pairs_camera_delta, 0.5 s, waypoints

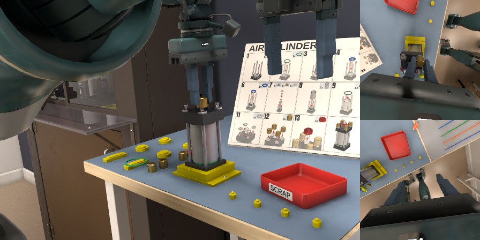R 164 -73 527, 9 97 22, 48 15 -86, 82. L 44 -46 768, 8 97 23, -83 19 -52, 20. Base. Camera 310, -8 -97 -22

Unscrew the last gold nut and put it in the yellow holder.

R: position x=+0 y=+0 z=+0 | L: position x=-10 y=-41 z=+3 rotation rx=+1.7 ry=+23.5 rz=+5.8 grip=-6 | base forward=+0 left=+0 turn_left=+0.0
